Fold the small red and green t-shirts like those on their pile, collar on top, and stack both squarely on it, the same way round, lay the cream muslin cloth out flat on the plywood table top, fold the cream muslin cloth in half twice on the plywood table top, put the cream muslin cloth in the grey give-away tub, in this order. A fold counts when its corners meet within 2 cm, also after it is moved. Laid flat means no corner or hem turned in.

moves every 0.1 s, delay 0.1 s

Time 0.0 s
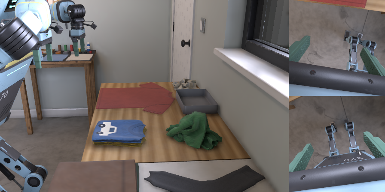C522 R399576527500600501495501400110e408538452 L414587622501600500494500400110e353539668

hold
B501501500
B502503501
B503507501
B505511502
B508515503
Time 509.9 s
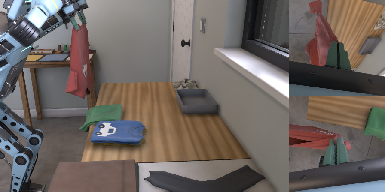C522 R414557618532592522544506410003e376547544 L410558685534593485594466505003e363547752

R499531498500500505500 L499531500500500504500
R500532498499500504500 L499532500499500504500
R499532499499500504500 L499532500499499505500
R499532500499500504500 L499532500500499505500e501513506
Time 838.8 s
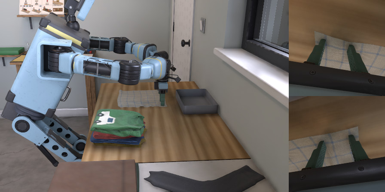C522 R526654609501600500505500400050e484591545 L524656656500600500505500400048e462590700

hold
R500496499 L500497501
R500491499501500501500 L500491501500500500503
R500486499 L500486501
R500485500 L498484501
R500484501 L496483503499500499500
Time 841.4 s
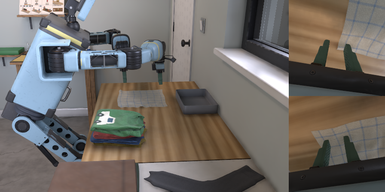C522 R525639652508600501504501400030e484584585 L469642664505600500505499400031e447583738

R499506520 L497506498
R499507516 L499505499
R499507514 L500504499
R499508512 L500504499
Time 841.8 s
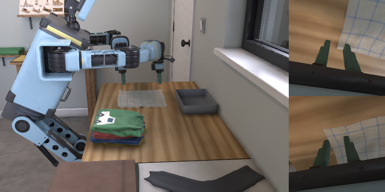C522 R525641660508600501504501400030e481585594 L468644663505600500504499400029e447585738

R499508510 L500503499
R500505506
L500501500
hold
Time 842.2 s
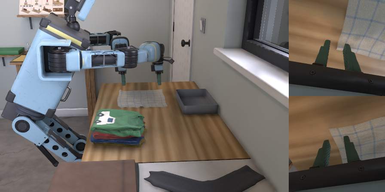C522 R524644664508600501505501400030e480586598 L468645663505600500504499400029e447585738

hold
R500502500 L498502497
R500506500 L496504495
R500508500 L495506494500500501500
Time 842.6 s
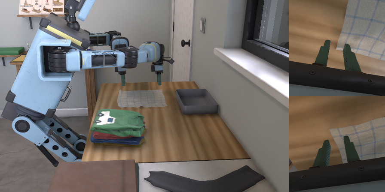C522 R524645663508600501504501400030e480587597 L467646662505600500504499400029e447586737

R500509501500500501500 L495508494
R500510501 L496509494500500501500
R500511501500500501500 L497510495
R500510500 L498510497
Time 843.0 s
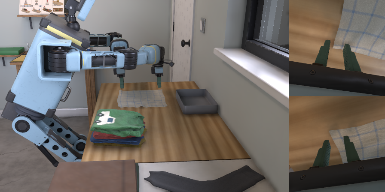C522 R525649664507600501504501400030e479589599 L465650659504600500504499400029e449588735

R499509500 L498511498
R500508500 L499510499
R500507500 L499508499
L500505500
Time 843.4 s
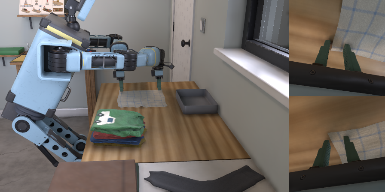C522 R525653664507600501504501400030e478591599 L465654659504600500504499400029e449591734

L500502500
R500500500
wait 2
R500503501 L500501499
R500505502 L500503499
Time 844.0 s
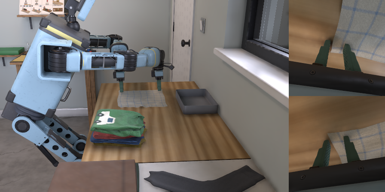C522 R525653664507600501504501400030e478591600 L465655659504600500504499400029e449591734

R500505502 L500504499
R500503501 L500503500
R500504501
hold
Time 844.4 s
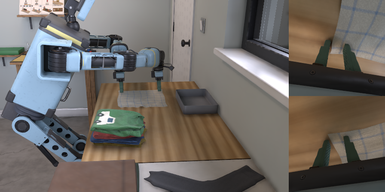C522 R524654664507600501504500400030e478592601 L465655658504600499504499400029e449592734

hold
R500503500
hold
R501503500500500500496 L500503500501500500497
hold
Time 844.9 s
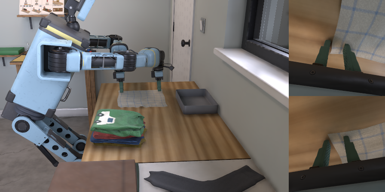C522 R524654664507600501504500400029e477591601 L465655658504600499504499400029e449592734

R500503499501500500496 L500503499500500501493
R500503498 L500503498
R500503498500500500496 L501502498501500500496
R501503497 L501503498
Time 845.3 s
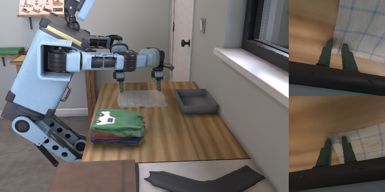C522 R524654664507600501504501400019e478592600 L465655658503600499504499400018e449592733

R501503498500500500496 L500503498500500500496
R501504497 L500503498500500500500
R500504497500500500496 L500502498500500500497
R500503496 L500503498
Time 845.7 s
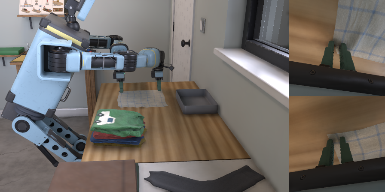C522 R525654663507600501505500400011e479592598 L465655657504600499504499400011e450592733

R501503497500500500497 L500503498500500500497
R501504497 L500503497
R501504497500500501497 L501503497501500500497
R501503497
